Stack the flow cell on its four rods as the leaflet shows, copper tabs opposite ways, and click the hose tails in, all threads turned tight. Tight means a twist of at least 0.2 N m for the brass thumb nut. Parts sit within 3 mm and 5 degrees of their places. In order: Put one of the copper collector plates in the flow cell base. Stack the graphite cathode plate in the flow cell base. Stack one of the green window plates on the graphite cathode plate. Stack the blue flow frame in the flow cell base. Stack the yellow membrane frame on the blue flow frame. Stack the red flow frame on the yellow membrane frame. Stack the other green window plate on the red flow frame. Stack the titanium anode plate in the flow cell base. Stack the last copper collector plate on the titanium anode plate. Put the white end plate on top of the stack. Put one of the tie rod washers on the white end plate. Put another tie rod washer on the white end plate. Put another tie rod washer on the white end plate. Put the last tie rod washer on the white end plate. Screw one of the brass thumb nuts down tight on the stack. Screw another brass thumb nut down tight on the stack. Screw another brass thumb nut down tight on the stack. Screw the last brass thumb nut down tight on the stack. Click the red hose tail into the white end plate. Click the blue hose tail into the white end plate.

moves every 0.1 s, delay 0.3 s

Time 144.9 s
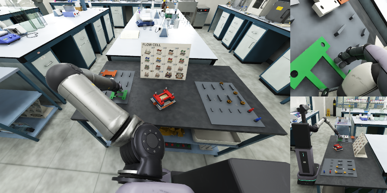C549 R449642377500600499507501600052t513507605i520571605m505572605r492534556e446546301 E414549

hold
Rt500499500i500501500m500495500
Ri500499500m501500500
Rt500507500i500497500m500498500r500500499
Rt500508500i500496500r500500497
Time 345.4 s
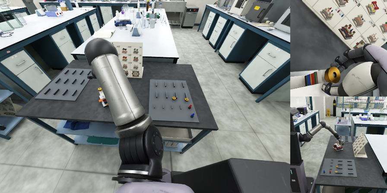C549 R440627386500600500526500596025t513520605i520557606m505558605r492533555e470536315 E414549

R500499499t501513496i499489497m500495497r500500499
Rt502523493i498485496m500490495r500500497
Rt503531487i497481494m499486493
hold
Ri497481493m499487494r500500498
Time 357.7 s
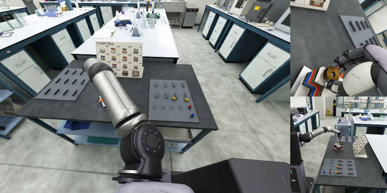C549 R439627386500600500596500530017t513524604i520555605m506553605r491536547e461557321 E414549

R500498500501501500500
Rt511529487i497482493
hold
R500499499500500500500
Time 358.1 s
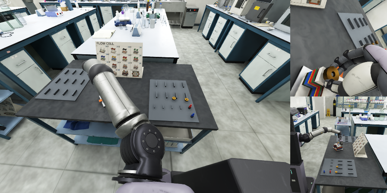C549 R439627386499600500596501527017t513524604i520555605m506553605r491536547e460559321 E414549

hold
hold
hold
R500499499m499489495
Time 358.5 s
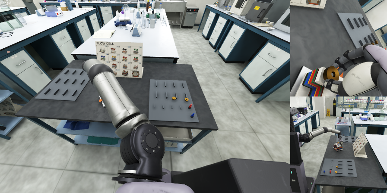C549 R439627385500600500596500526017t513524604i518555605m505553604r491536547e460558321 E414549

hold
hold
hold
R500499500t506521492i500487496m500493497
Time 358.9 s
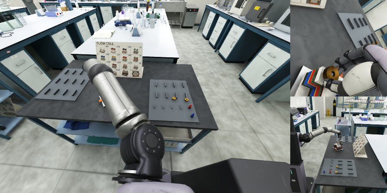C549 R439627385500600500596500527017t515524604i518555605m505552604r491536547e460558321 E414549

R500498501500498499500t502506498i500496499m500498499
R500498502500482499500t500499500i500501500m500501500
R500498502500463499500t500498500i499502500m500502500
R500498501500449500500t501497500i499503500m500503500
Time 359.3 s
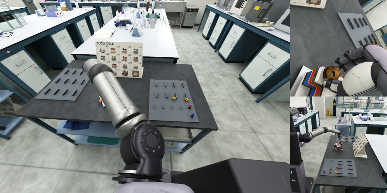C549 R439627385500600500596500527017t515524604i518555605m505552604r491536547e460558321 E414549

R500499500500442500500t501496500i499504500m500504500e526453493
R500499498500440500500t499496500i501504500m501506500r500499504
R500499497500443500500t498497500i502502500r500497505
R500499496499460500500t498499500r500498506
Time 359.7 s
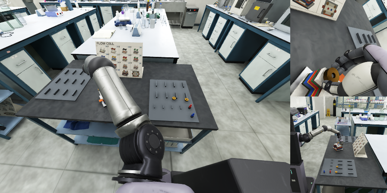C549 R440627386501600500583499556023t515520604i518558605m504555605r491536547e464549320 E414549

R500500497499478500500r500499505
R500500498t499501500r500500504
hold
hold
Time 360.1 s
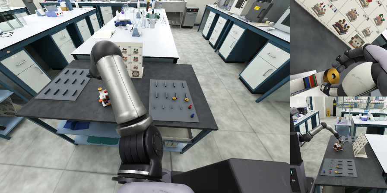C549 R439626386500600501534499594031t514517604i519561606m505561605r491534551e473538319 E414549

hold
R501499500
Rt500503500i500495500m500496500
Rt500504500i500494500
Ri500494500m500496500
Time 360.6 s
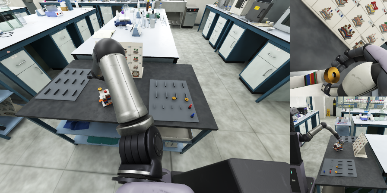C549 R439627386501600500527500596031t513518604i520561606m505561605r491534555e474537319 E414549

Rt499504500i500494499m500496500
Rt499499500i500499499m500496500
Rm500496500
Rt500505499i500496499m500498499
R500499499t501517496i499491498m500494497r500500498
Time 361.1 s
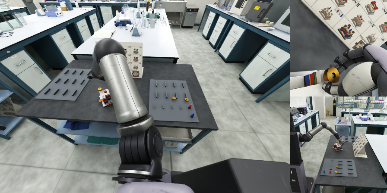C549 R440627386500600500527500596022t513521604i520555606m505556605r491534555e475537319 E414549

Rt502523493i498488497m499491496
Rr500500497
Ri498488496m499490496
Rr500500498
Rr500500498
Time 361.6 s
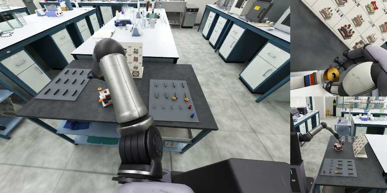C549 R440627386500600500527500596019t513523604i520554605m505555605r491534554e475537319 E414549

Rr500500498
hold
R501499499500504500500r500501498
R501499499501509500500
R501499499501515500500
R501499499500518500500r500501498e488507499
R501499499500519500500t503522492i498488496m500490496
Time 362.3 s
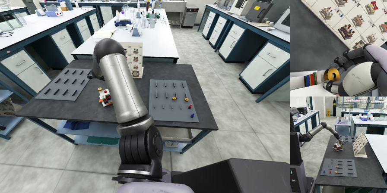C549 R440627386500600500528500596019t513523604i520554605m505554605r491534550e475537319 E414549

R501499498500519500500t504521493i498489496
R501499498500519500500t506523492i498488496m500489496r500501499
R501499498500519500500t507526490i497486495m500488495
R501499498500516500500t509529488i497485494m500486494
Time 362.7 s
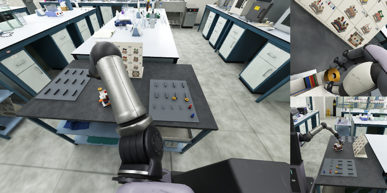C549 R440627386500600500545500589018t510523604i520553605m505554605r491535548e471539319 E414549

hold
Rt511528488i496484494
hold
hold
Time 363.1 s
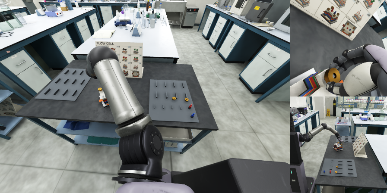C549 R439627386500600500562500578017t508524604i521553605m505554605r491536547e468543319 E414549

R501499499500507500500
R501499499500513500500t512528488
R501499499500517500500
R500499499500519501500
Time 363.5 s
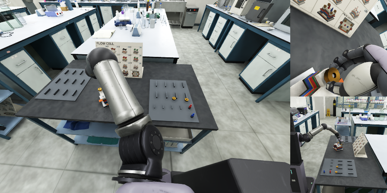C549 R439627386500600500565499576017t508524604i520553605m506554605r491536547e467543319 E414549

R500499499500519501500
R500499499500519500500t514528487i497483493
R500499499500519500500
R500499499500519500500t516529487
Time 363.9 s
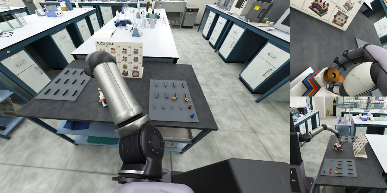C549 R440627386500600500577500564016t508524604i520553605m506553605r491536547e466547320 E414549

R500499499501514500500
Rt519528487
hold
Rt521529487
